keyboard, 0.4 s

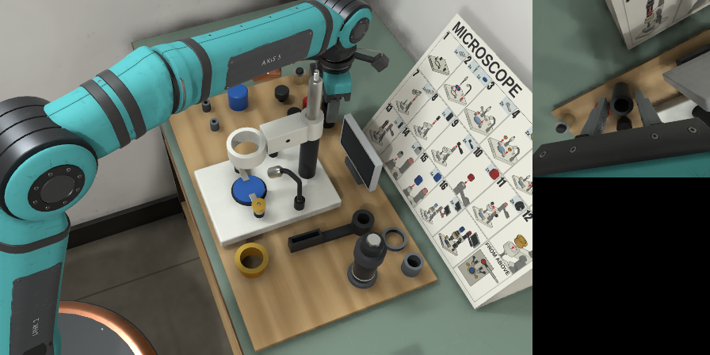R 124 805 740, 0 100 0, 11 0 -99, 45. Camera 864, -1 82 57, 100 1 0

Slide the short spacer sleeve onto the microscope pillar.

> x40
